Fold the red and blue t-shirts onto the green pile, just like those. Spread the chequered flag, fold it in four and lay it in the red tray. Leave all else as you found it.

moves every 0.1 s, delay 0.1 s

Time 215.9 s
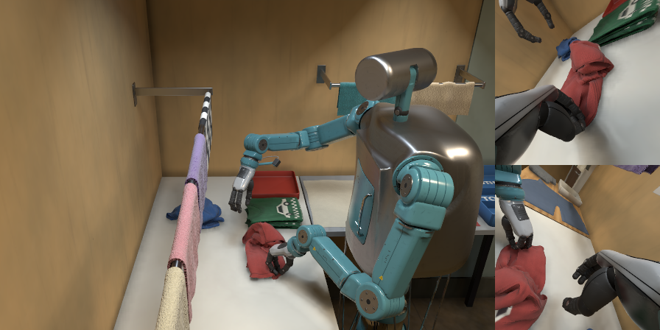C526 R495705585500600500443500418040t515520624i521574625m504574625e564668647 L526742542500600500582500443000t516454620i521446623m504443623e582699464

hold
Lt501494498m500502500
Lm500502500
L501503500t502493498i499507498m500502500
Lm500502500
Lt502492497m500502499
Li499508497m500503499
Lt502491497
hold
L500503499
Li500509497
L500502499t503491496m500502500
L501500499500501499500
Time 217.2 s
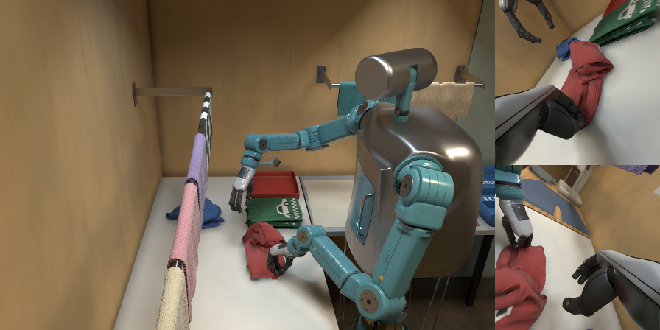C526 R495705585500600500443500418040t515520624i521574625m504574625e564668647 L526742542499600500582501443000t514453621i521446624m504447623e582699463

L501497498500502499500t502490496
L501493498500502500500t502490496i499509496m500503499
L501487497500503500500
L501483496500504500500i498510496
L501480495500505500500
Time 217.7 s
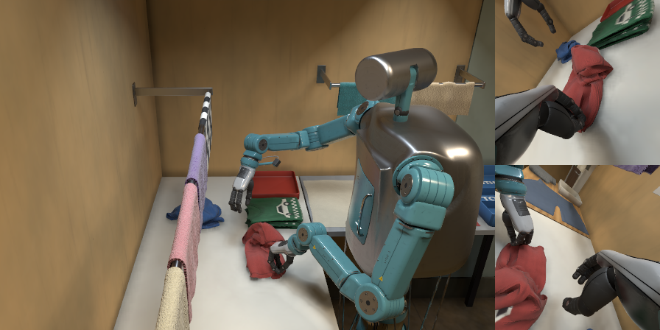C526 R495705585500600500443500418040t515520624i521574625m504574625e564668647 L527738540500600500580500440000t514452621i522446624m504448624e581698462

L502479494500505501500i499510496
L502478492501506502500t503490496m501503499
L502484493501505501500t501505504i500502501m500502502
L501492497t501505503i500502501
Lt501503502i500504500
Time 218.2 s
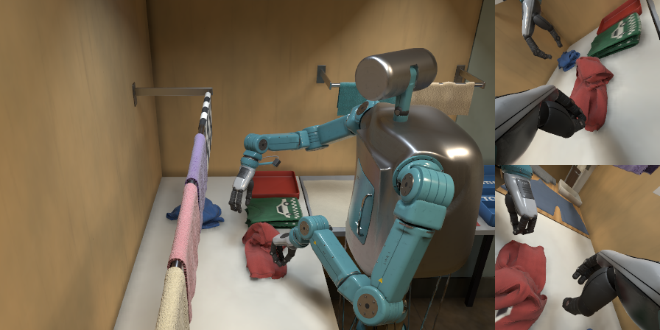C526 R495705585500600500443500418040t515520624i521574625m504574625e564668647 L528729537498600501574502433000t515456624i521446626m504449626e578696456

Lt501496499i499506498m501502499
Lt501494498m501502498
L500502501500501500500t501498499i499503498m500500499
L499503502500502500500t501504500i500499499m500496500
L498505503500503500500t500509501i500496500m500493500
L498506504500504500500t500507501i500497500m500495500
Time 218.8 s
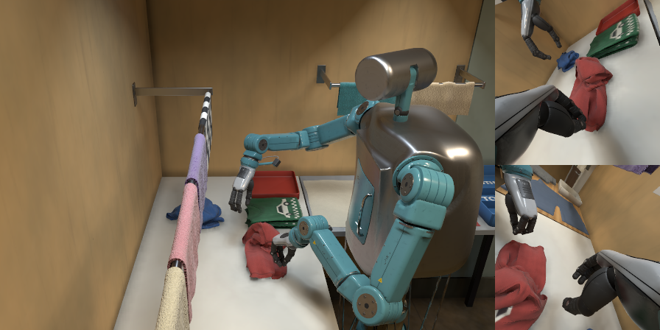C526 R495705585500600500443500418040t515520624i521574625m504574625e564668647 L528729538498600501573502432000t515456624i521446625m504449625e577696456

L498507505499505500500t500509500i500493500m500493500
L498507505499506499500t500504500i500496500m500496500
L497508505500506499500t500507500i500493500m500493500
L497508505500506500500t500503500i500497500m500496500
L497508506500506500500t500507500i500493500m500493500
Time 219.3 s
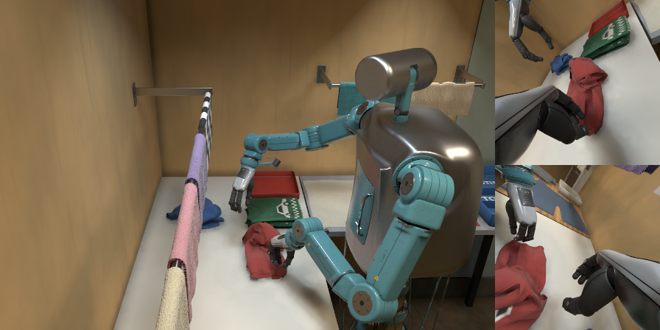C526 R495705585500600500443500418040t515520624i521574625m504574625e564668647 L527733540499600500567501426013t515467624i521439625m504439625e575695457

L497507505500506500500t501503500i500497500m500497500
L497507505500505500500t501507500i500494500m500494500
L498506504500504500500t500504500i500497500m500497500
L499504503500503499500t500505500i500496500m500495500
L499502502i500497500
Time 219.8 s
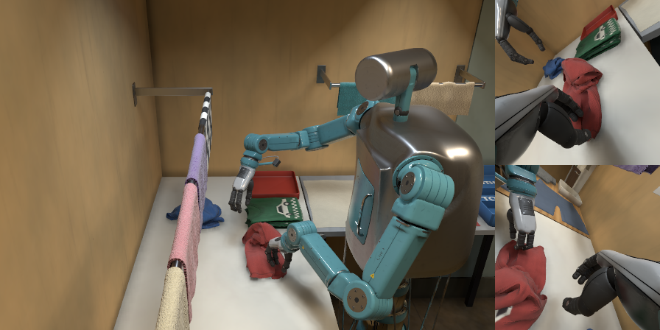C526 R495705585500600500443500418040t515520624i521574625m504574625e564668647 L525737543499600500560500420028t515475624i521431625m504431625e572694458

L499501501500501500500
hold
hold
L502502502500505500500
L503503503500510500500t500499500
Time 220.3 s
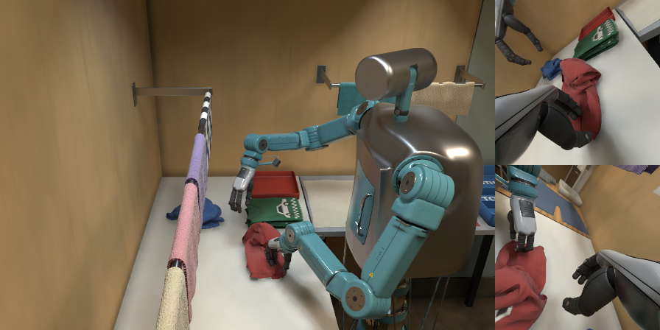C526 R495705585500600500443500418040t515520624i521574625m504574625e564668647 L525737543500600500558500418034t515477624i521429625m504428625e571694459

L503503504500514500500t500500501i500501500m500501500
L503503504500515500500t500500501
L504503504500514500500t500501500
L503503503500512500500t500500499
L502502502500508500500
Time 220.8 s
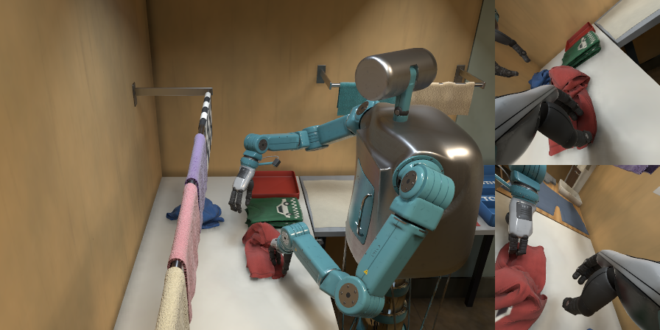C526 R495705585500600500443500418040t515520624i521574625m504574625e564668647 L527739545500600500538500407033t515478625i521429625m504429625e566691458

hold
hold
hold
L500501500
L500503500
L500505500500500499500
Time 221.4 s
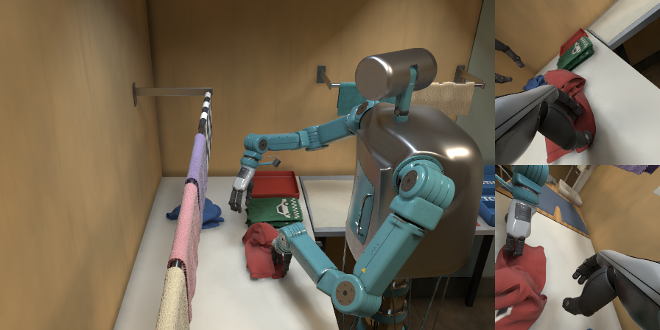C526 R495705585500600500443500418040t515520624i521574625m504574625e564668647 L527739546500600500531500405033t515477624i521429625m504429625e565690458

L499506500
L499506500
L500505500
L500505500
hold
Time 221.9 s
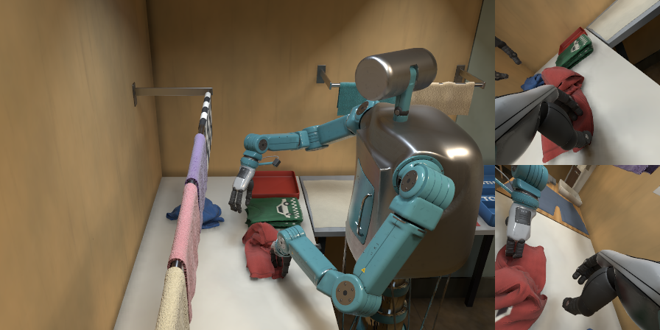C526 R495705585500600500443500418040t515520624i521574625m504574625e564668647 L527742546500600500531500405033t515477624i521430625m504429625e565690458

L500500500t500500501
Li500499501m500499501
hold
Lt500499500i500499500
hold
hold
